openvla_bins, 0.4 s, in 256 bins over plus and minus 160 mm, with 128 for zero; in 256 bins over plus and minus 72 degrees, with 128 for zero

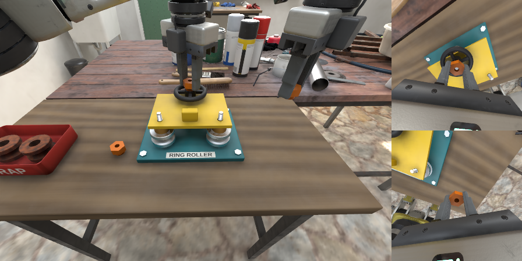R 178 -79 298, 0 73 68, 79 -42 44, 29. L -14 -115 382, 0 73 68, 76 44 -47, 29. Base. Head 0 43. Camera 1099, 0 -73 -68

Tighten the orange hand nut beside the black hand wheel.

128 128 128 128 128 128 0 128 129 128 128 129 129 101 128 128 128 128 128
